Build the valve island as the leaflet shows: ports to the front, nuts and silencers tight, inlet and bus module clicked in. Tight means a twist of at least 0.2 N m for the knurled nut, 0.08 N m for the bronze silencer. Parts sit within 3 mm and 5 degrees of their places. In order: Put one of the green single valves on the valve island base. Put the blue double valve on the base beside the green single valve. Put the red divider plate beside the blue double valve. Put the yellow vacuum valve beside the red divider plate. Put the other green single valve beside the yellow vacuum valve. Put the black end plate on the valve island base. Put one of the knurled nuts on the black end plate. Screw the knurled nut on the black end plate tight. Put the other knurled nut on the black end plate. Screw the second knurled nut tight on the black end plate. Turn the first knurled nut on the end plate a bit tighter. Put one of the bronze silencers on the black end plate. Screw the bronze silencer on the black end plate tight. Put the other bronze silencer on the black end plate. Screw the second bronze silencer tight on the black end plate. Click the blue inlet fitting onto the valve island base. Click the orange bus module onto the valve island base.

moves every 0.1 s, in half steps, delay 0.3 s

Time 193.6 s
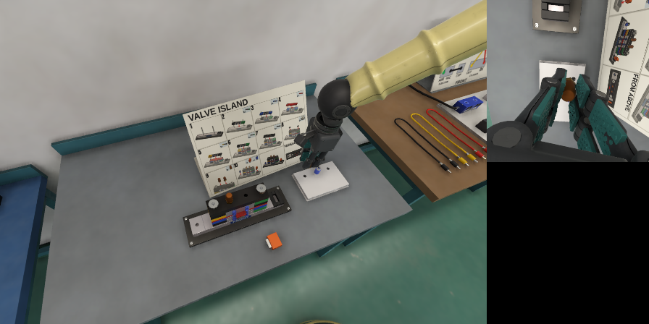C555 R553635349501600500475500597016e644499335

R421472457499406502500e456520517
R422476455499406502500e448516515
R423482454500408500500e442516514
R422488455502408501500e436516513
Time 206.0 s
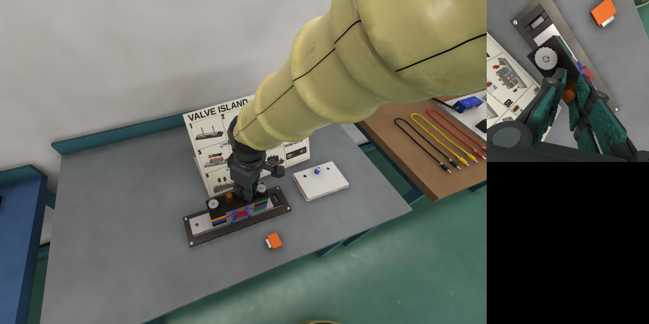C555 R505634323500600501449501414016e540480257

R500500500500480500500
R502500501500434500500e534484546
R502498501500398500500
R502498501500384500500
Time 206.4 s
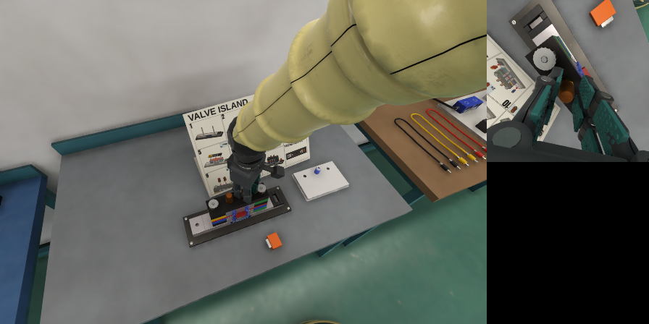C555 R505635322500600500451500413025e539481258

R498498499500382500500e556486573
R497498496500384500500
R498500499500384500500
R500500500500382500500e552500572
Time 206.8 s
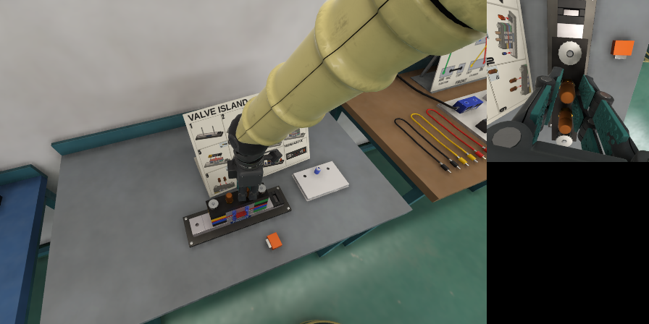C555 R505635323500600500524500403025e548477269

R500500500502384501500
R500498500502384501500
R501498498500384500500e557512576
R501498498500384500500
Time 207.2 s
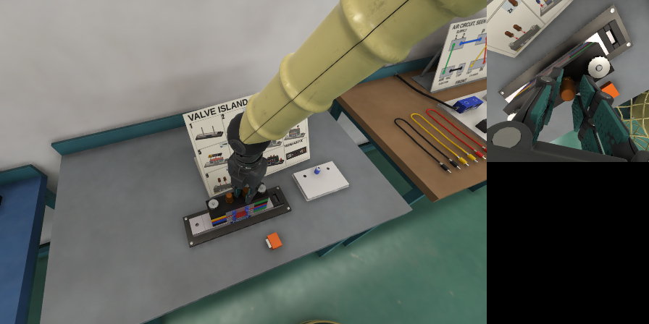C555 R505635322500600500591500458025e560476285

R500500500500384500500
R500500500500384500500e557530576
R500500500500384500500
R500500500502384501500e555540575
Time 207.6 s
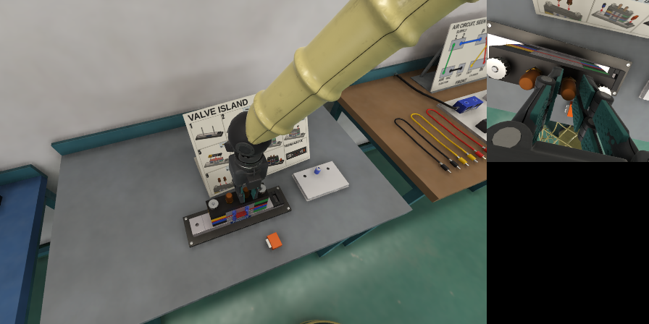C555 R505635322500600500590500543025e571478300

R500500500502384501500
R500498500500384500500
R501500498501384498500e549552565
R501500498502382501500
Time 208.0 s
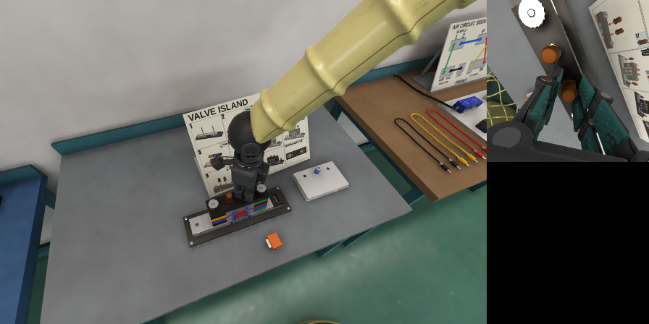C555 R505635322500600500523500597025e584485316

R498500499502384501500
R498500499500386500500e535550549
R498500499500388500500
R500500500500392500500e531546539
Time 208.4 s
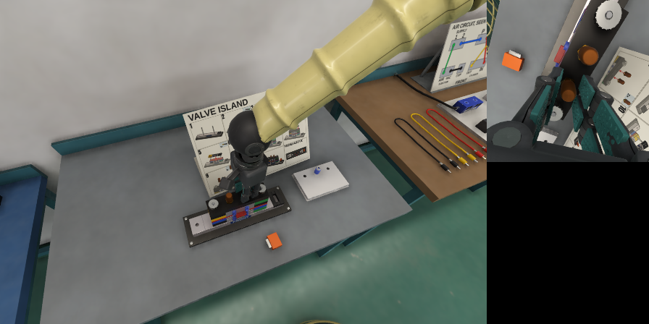C555 R505635322500600500439500579025e595496330

R501498498502400501500
R501500498502430501500e516528520
R499500497500462500475
hold
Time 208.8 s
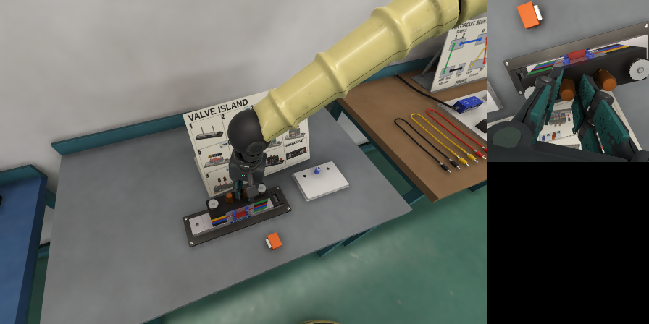C555 R505635323500600500400500509025e601506340

R500498500500496500500
hold
R500498500500508500500
R498498499500546500500
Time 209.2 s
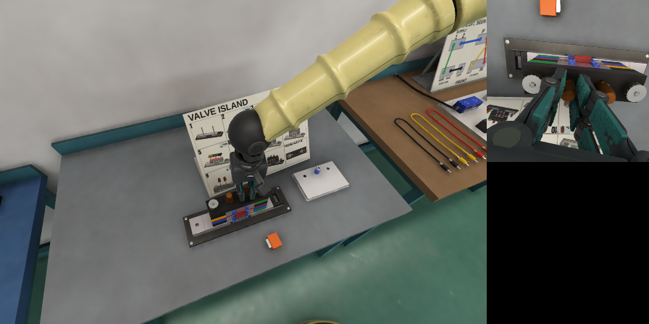C555 R505635322500600500401500483017e604510343

R498500499500586500500e481468476
R499500497500606500500
R499500497500610500500e473456465
R501500498500612500500
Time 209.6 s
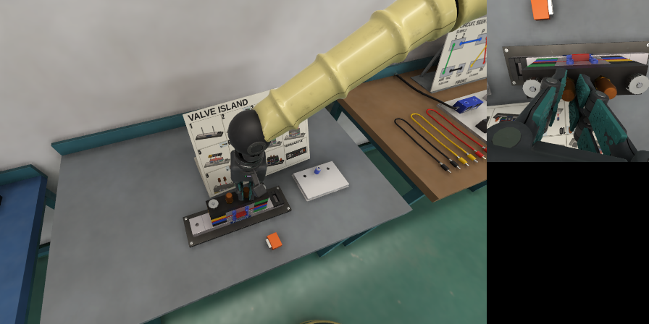C555 R505635322500600500400500505016e603508341

R501500498498612499500
R499500497498614499500e461452450
R499500497500616500500
R499500497498618499500e452452438
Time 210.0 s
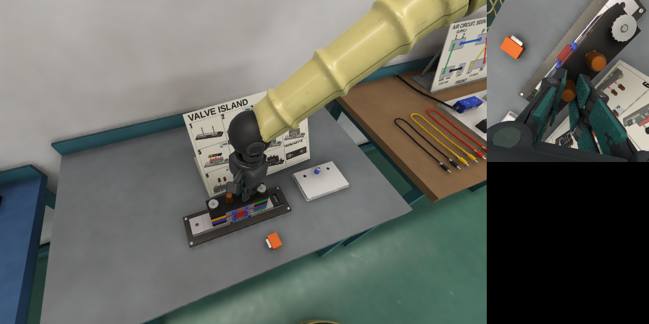C555 R505635323500600500437500578016e597499334

R499502497498618499500
R499502497498616499500e445458429
R499502497498616499500e445464429
R500502496499618497500
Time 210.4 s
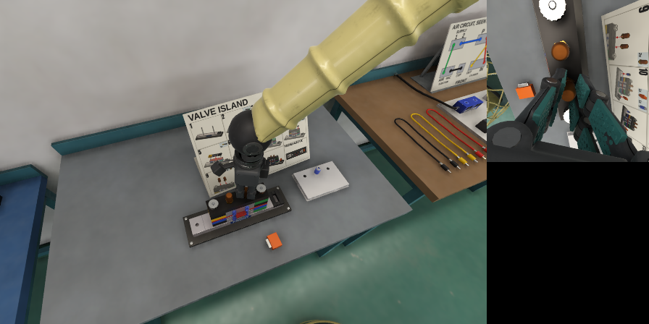C555 R505635323500600500520500598016e588488322

R500502496499618497500e442474426
R500502496498618499500
R500502496498618499500
R500502496499618497500e442488427
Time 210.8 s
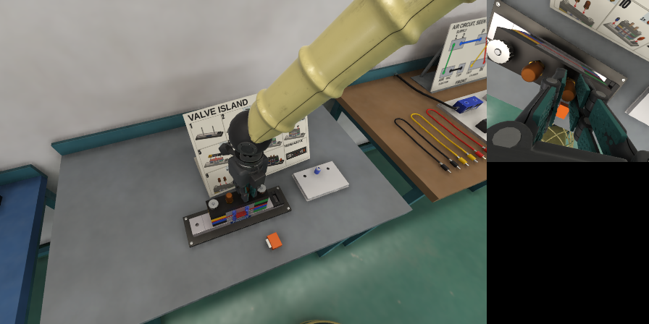C555 R505635323500600500589500546016e576480306

R500502496499616497500
R500504496498616499500
R500504496499618497500
R500504496499618497500e442506427
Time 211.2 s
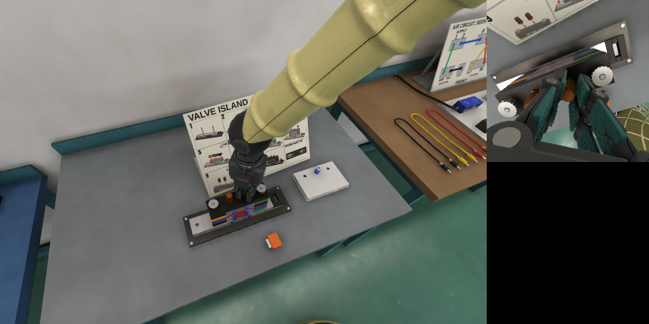C555 R505635323500600500592500460016e564476291

R500504496499616497500
R502504496499616497500
R500504496499618497500e440520426
R500504496499618497500
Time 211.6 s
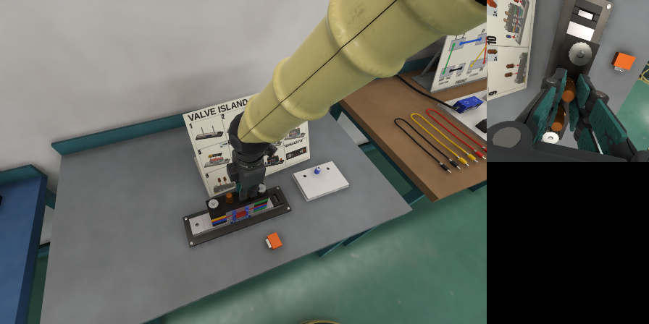C555 R505635323499600500527500404016e553476276

R502504496498616499500
R502504496498586499500
R502504496499540497500
hold
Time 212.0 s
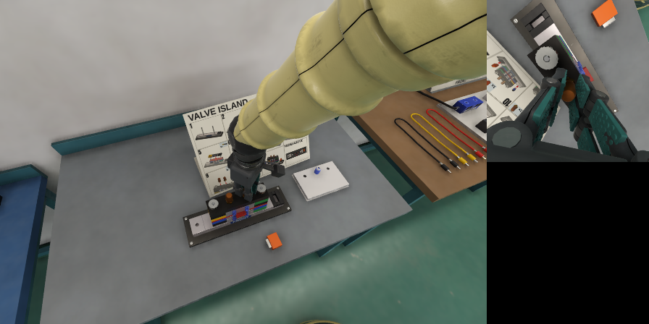C555 R505635323499600501442500418016e541479260

hold
R502504496498498499510
R502504496498498499509
hold
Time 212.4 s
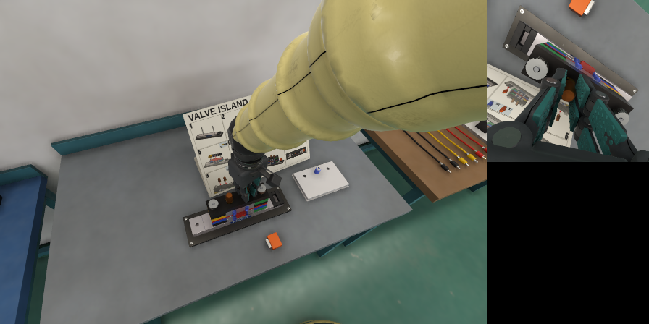C555 R505635323500600501421500439016e535483252

hold
R498500499500488500500
R498500499500450500500
R500500500500414500500
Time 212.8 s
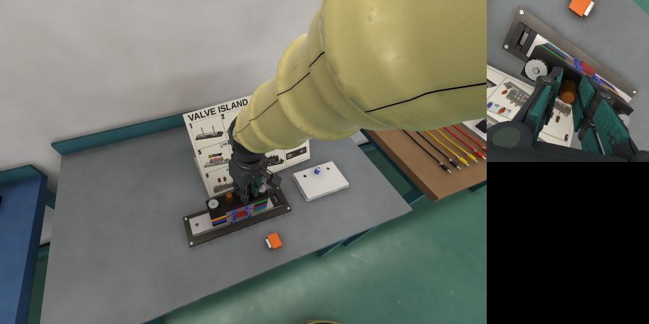C555 R505635322500600500421500438025e535483253

R502498501500398500500e551474566
R500498500500396500500
R500498500502396501500
R499500497502394501500
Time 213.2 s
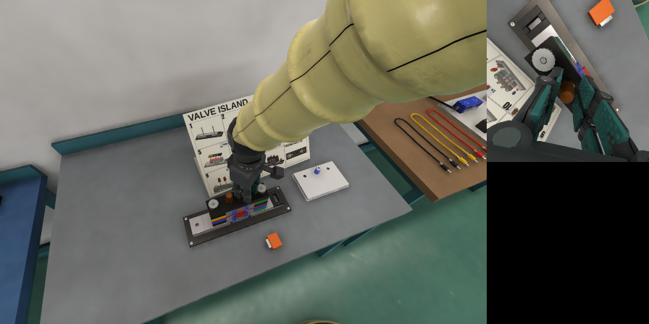C555 R505635322500600500456500410025e539481259

R499500497500394500500e552490567
R500498500500396500500
R501498503500396500500
R500500500500396500500
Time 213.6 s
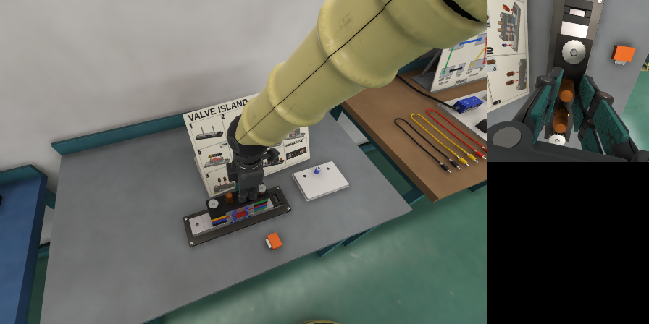C555 R505635322500600501534501406025e550477272

R499500497500396500500
R499500497500396500500e551508566
R500498500500396500500
R502498501500396500500
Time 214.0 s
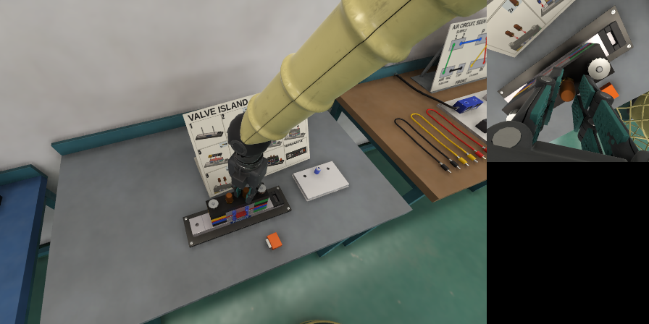C555 R505635322500600500591500458025e560476286

R500500500500396500500
R498500499500396500500e550524571
R500500500502396501500
R500500500502404501500
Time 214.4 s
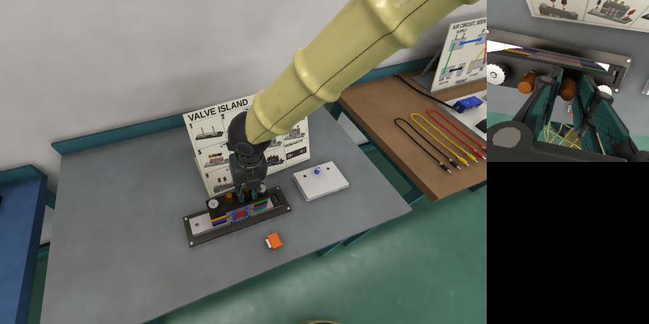C555 R505635322500600500593500536025e571478300

R499500497500434500500e533524545
R499498497500468500475
R500498500500488500500
hold
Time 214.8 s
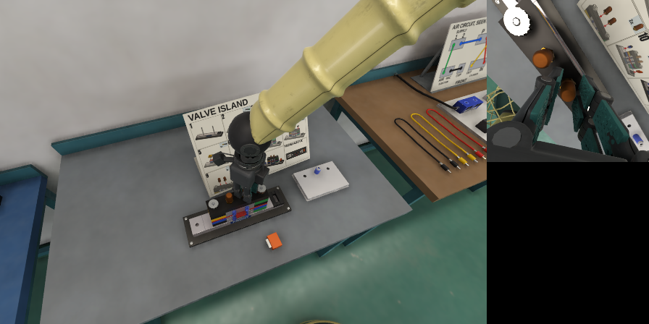C555 R505635323500600500545500589025e581484313

hold
R499498497500512500500
R499500497500554500500
R499500497500596500500e456470442
